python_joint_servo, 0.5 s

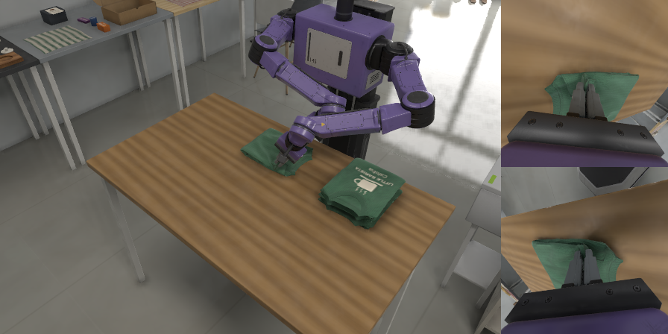R joints 93 -17 71 82 -44 -121 135, 345 90 46, 8 -45 -89, -5 89 -45, 8. L joints 86 48 78 101 -58 -66 -112, 496 101 45, -2 -45 -89, 8 -89 45, 7. Torso joints 718. Base. Camera 1325 799 941, -53 -55 -65, -71 71 -2
right.servo_j([1.624, -0.293, 1.241, 1.434, -0.771, -2.111, 2.355])
right.gripper.move(0.008)
left.servo_j([1.508, 0.831, 1.364, 1.763, -1.012, -1.149, -1.947])
left.gripper.move(0.007)
torso.move(0.718)
base.move(0.000, 0.000, 0.000)

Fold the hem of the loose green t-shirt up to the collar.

right.servo_j([1.591, -0.299, 1.235, 1.417, -0.798, -2.115, 2.356])
right.gripper.move(0.005)
left.servo_j([1.489, 0.830, 1.359, 1.754, -1.025, -1.124, -1.970])
torso.move(0.717)
